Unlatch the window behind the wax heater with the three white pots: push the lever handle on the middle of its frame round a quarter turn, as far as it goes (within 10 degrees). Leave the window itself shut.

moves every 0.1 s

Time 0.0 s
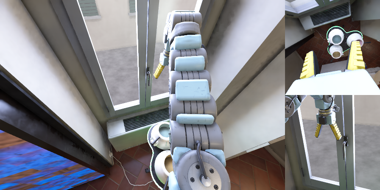C549 R528601377500600501595500530092e526545321

hold
B505500500
B518500500
B534500500
B543501500
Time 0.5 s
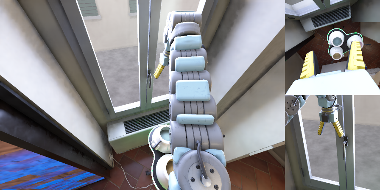C549 R528601377500600501595500530092e527545318

B543501500
B533500500
B516500500
hold
hold
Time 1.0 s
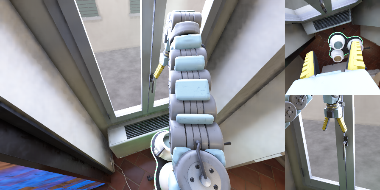C549 R528601377500600500595500530092e526544321

hold
hold
hold
R500500502502499499482e503503497
R500501503505498499463e509505493
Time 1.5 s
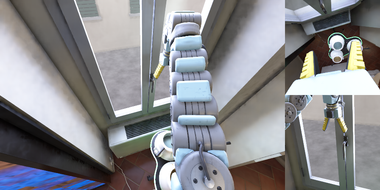C549 R528601378501600503595498531088e526545320

R499502504507497498500
R498504505510495497460
R496506507513493497474e509534486
R496509509514491497474
R494511510514490497500
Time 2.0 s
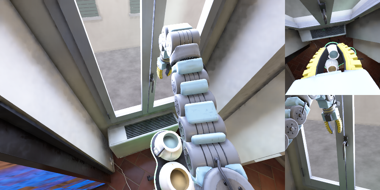C549 R526605381506597524590484541021e530558313

R494515511513489496472e503523481
R493518512512487495500
R492522513511486495500
R490527513510486495500
R491529513508486494500
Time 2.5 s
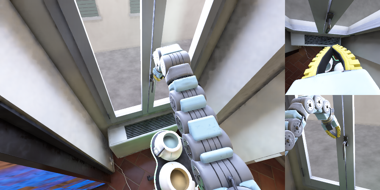C549 R521617388507590543575467557000e530569306

R491526510506487495500
R493521508505490495500e475555499
R493522507505491496500e473554500
R493529508504490494500e472549500
R492535507504489493500e472546497
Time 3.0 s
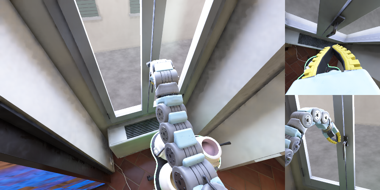C549 R517629393505586551559457568000e521589306

R490532507505489493500e474539494
R490528507506489492500e474535493
R489528505506490491500e471534491
R489526504507491491500e470533489
R490523504509491491500e468534485
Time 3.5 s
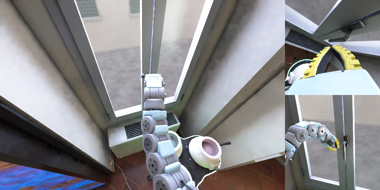C549 R511644396506579561538442572000e507608302

R489523502510492490500e464535484
R489520501512493490500e462535481
R489517500513494490500e461536479
R491515499514495489500e464535477
R492512499515496489500e469534479
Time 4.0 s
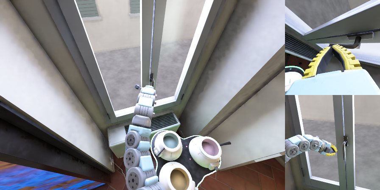C549 R506653396510562578518422560000e489626293

R493509499514498491500
R493506499512499492500
R495503499510499494500
R497502498507500496500
R499501499504500498500
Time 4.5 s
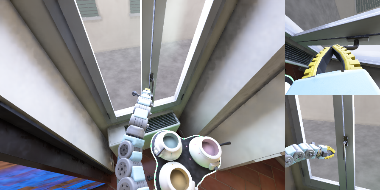C549 R504656395514546587508411546000e480636285

Re500513500
hold
hold
hold
hold
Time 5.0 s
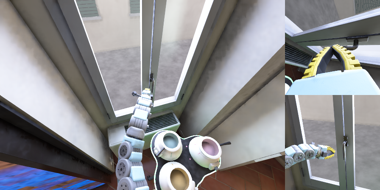C549 R504655395514546588507411545000e480639285

hold
R500504506
R500508513
R501512522
R501516529
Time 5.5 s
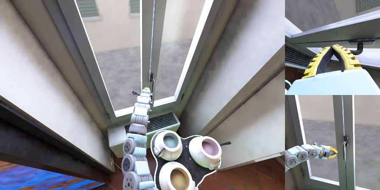C549 R504660403515546588507411545000e485641289

R503517531
R504516528
R508511521500499500500
R510506514
R511504508501499499500
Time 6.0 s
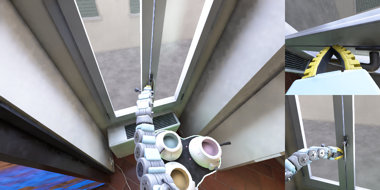C549 R508667415515545588506411545000e497640301

R512501505501498497500
R514500504501496493500
R514500505503495489500
R519499507504495486500
R521498507503494484500
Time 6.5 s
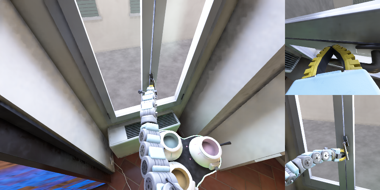C549 R515667418516538591486410541000e503641302

R522497507503494483500
R522495507504495483500
R523492507503495483500
R523490507503495483500
R522488508503496483500
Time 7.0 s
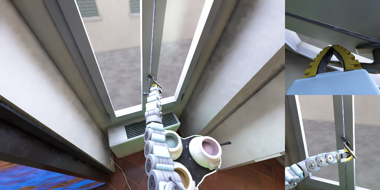C549 R525664421518527595453418532000e510643303

R521487508503497483500
R521484508503497483500
R520483508503497483500
R518481508503497484500
R516480509502498485500
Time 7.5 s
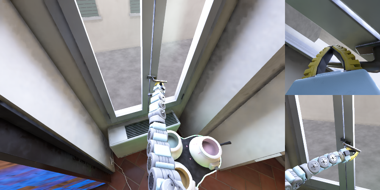C549 R532657423520515597426438525000e514645304

R514480509502499487500
R512481509502499489500
R510484508501500493500
R508486508500500496500
hold
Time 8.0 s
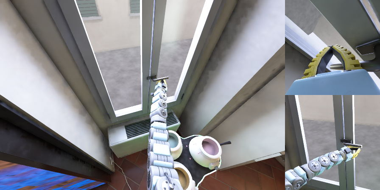C549 R535652425521508597415452522000e515645305

hold
hold
R504499507499502503500
R505505506497503505500
R506513498495505508500
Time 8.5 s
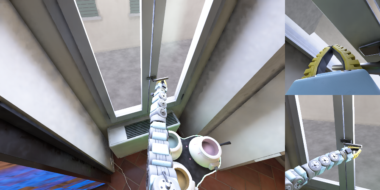C549 R537654425524510597418449525000e514646305

R508520487494507509540
R507519475493508509540
R511508470494508509540e488507480
R511506465494509510540
R513504460493510511540
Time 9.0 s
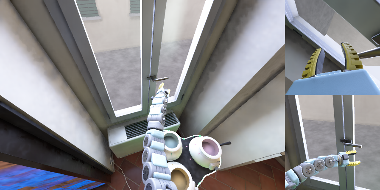C549 R542660409534527590433439543061e509648296

R515503458492510511539
R513503461493510509500
R510502468494508507500
R506503478495506505500
R504500488497505503500
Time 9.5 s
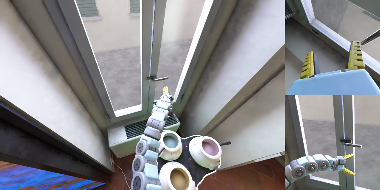C549 R548660392540541582449436557092e500646288

R501501495
hold
hold
R500500500
hold
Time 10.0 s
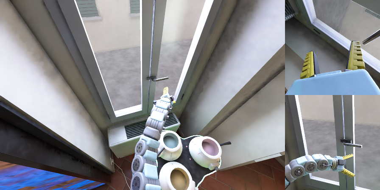C549 R548661391541542581451436559092e499646288

hold
hold
hold
hold
hold
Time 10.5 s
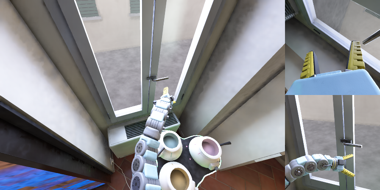C549 R548661391541542581451436559092e499646288

done
